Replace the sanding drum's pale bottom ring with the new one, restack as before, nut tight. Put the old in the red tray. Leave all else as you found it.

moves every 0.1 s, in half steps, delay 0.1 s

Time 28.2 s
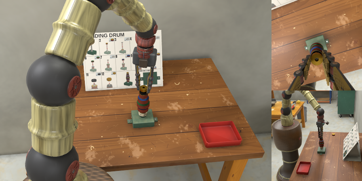C540 R509693488500600500599500485031e473560411

R498498496500394500500
R500498497500390500500
R500498497500390500500
R500498497500390500500
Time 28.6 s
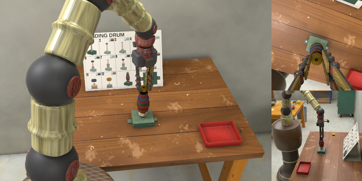C540 R509693488500600500584500554030e473560411

R500498497500390500500
R500498497500390500500
R501498498500392500500
R501498498500392500500
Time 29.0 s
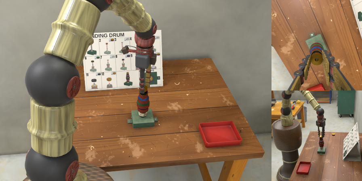C540 R509693488500600500517500598030e473560411

R501498498500390500500
R500498500500390500500
R500498500500392500500
R500498500500392500500
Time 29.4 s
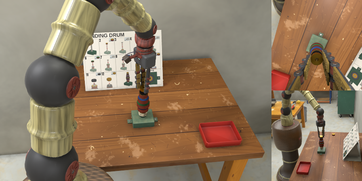C540 R509693488500600500440500580030e473560411

R500498500500390500500
R500498500500390500500
R499498502500390500500
R499498502500390500500
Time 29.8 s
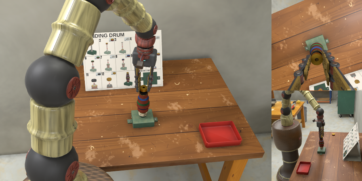C540 R509693487500600501401500510030e473560410

R499498502500392500500
R499498502500392500500
R497498500500390500500
R497498500500390500500
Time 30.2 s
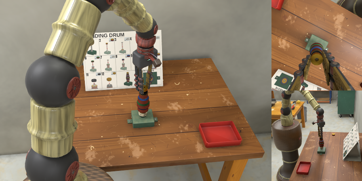C540 R509693488500600500425500434030e473560411

R497498500500390500500
R497498500500392500500
R497498500500392500500
R496498499500390500500
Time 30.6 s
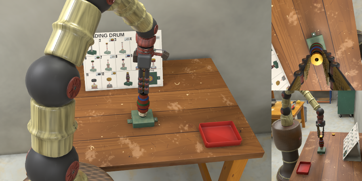C540 R509692488500600500497500400030e473560411

R496498499500390500500
R497498498500398500510
R497498498500436500500
hold
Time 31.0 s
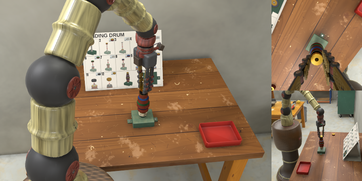C540 R509692488500600500570500428030e473560411

hold
R497498498500500500500
hold
hold
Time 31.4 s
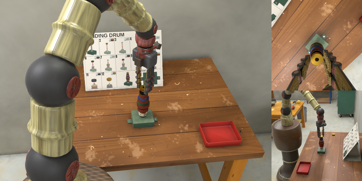C540 R509693488500600500577500436041e473560411

hold
R500496497500546500500
R500496497500590500500
R498496499500606500500
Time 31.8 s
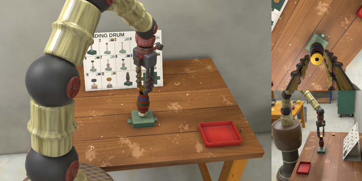C540 R509693488500600500560500420041e473560411

R498496499500606500500
R500496497501606498500
R500498497501606498500
R498498499500608500500
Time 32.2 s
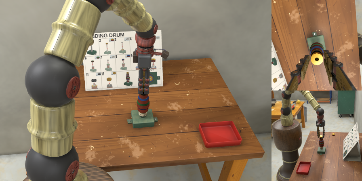C540 R509692488500600500484500401041e473560410

R498496499500608500500
R500496497500606500500
R500496497500606500500
R500498497500606500500
